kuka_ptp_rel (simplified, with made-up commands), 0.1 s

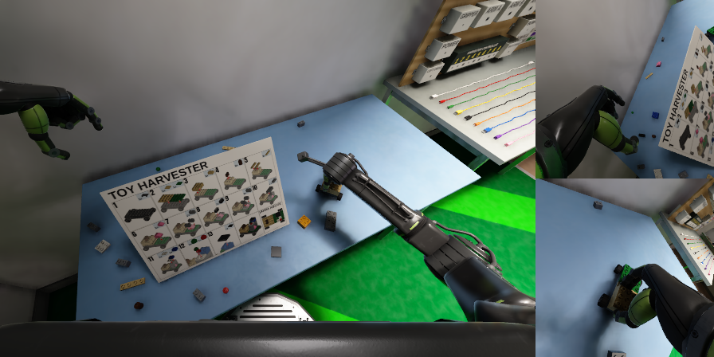R joints 33 31 -48 96 10 -84 71, 522 -209 807, -1 1 -100, 89 -46 -1, 45, tips 14 16 124, 24 75 125, 6 76 125, -10 43 56, -21 41 51. L joints 64 90 -41 120 91 -74 17, 400 366 1125, -1 -1 -100, -97 26 1, 46, tips 15 -6 121, 15 -90 126, 6 -43 75, -10 -40 66, -21 -39 60. Torso joints 456. Base. Head 0 54. Camera 95 2 1415, 59 0 -81, 0 -100 0

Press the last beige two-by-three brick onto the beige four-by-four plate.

R: PTP_REL {A1 0.04, A2 0.02, A3 0.07, A4 0.23, A5 -0.03, A6 -0.20, A7 0.04}
R: GRIP(55.8)
R: SET_thumb({thumb_x 0.4, thumb_y -4.6, thumb_z 0.0})
R: SET_index({index_x 0.0, index_y 4.7, index_z -0.1})
R: SET_middle({middle_x -0.1, middle_y 4.8, middle_z 0.0})
R: SET_ring({ring_x 0.1, ring_y -0.6, ring_z 1.1})
R: SET_little({little_x 0.3, little_y -1.0, little_z 1.0})
L: PTP_REL {A1 -2.54, A2 1.01, A3 -2.68, A4 -1.17, A5 1.69, A6 5.14, A7 -6.48}
L: GRIP(32.5)
L: SET_thumb({thumb_x 0.6, thumb_y -3.9, thumb_z -3.8})
L: SET_index({index_x 0.6, index_y 6.2, index_z -9.1})
